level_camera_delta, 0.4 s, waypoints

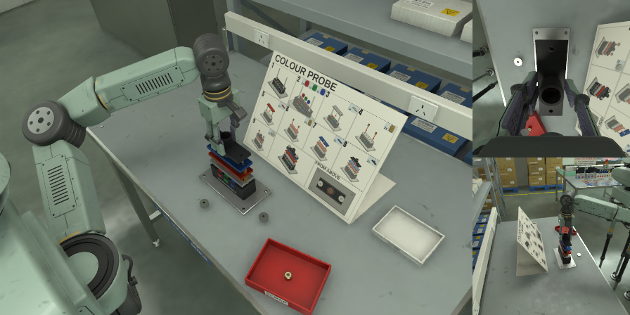R -100 645 684, -1 100 0, 75 0 66, 43. Base. Camera 820, -8 72 69, 99 11 0

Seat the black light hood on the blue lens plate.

R500502500500500500495 B500500500
